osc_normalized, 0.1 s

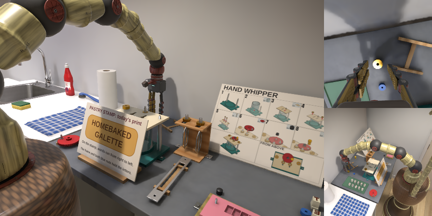R 796 102 58, -1 -1 -100, -14 -99 1, 51. Base. Camera -62 -515 448, 78 53 -33, 57 -82 3

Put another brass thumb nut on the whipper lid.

[0.002, 0.000, -0.045, -0.001, -0.005, -0.030, 0.23, 0.000, 0.000, 0.000]
